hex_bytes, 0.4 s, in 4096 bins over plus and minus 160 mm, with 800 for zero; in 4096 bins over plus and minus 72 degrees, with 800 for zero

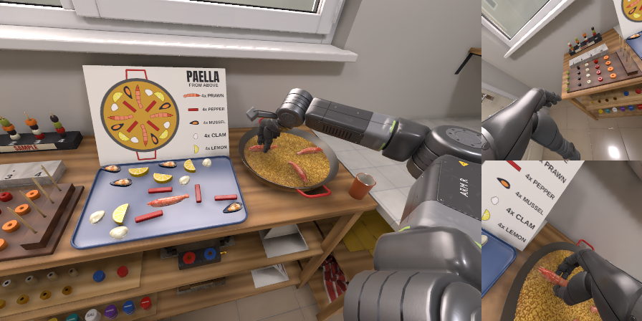R 120 409 564, 0 100 0, -19 0 98, 13, tips 15 32 124, 24 60 126, 6 61 125, -10 42 56, -22 42 51. L -546 241 -45, 0 100 0, 62 0 -78, 96, tips 15 12 123, 21 -106 124, 4 -106 125, -13 -107 122, -28 -104 102. Base. Head -39 34. Camera 482, 6 65 76, 100 -10 0

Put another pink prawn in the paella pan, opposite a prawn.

8127EF8048018007F1FF8800800800800800800800800800800800800800800800800800800800800800000800800800800800800800800800800800800800800800800800800800800
